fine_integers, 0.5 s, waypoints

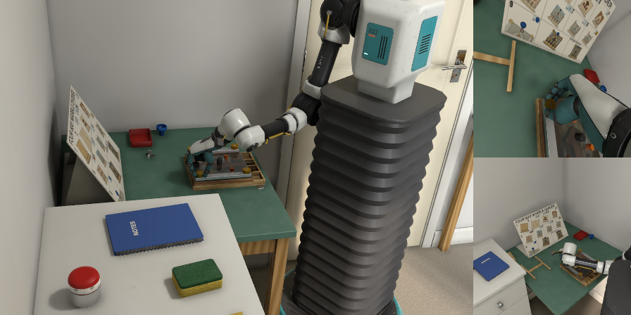R 432 -350 61, 0 0 -100, 47 -88 0, 17, tips 15 30 124, 24 61 125, 6 63 125, -10 40 62, -21 39 56. Base. Camera 1473 763 978, -64 -59 -49, -70 71 6
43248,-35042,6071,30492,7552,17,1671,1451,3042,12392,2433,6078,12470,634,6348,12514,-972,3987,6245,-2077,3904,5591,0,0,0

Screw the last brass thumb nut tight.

43213,-35174,6089,31407,1141,-40,0,2149,7323,10098,2035,4164,11708,541,4070,11329,-968,3990,5849,-2062,3977,5258,-5,24,2
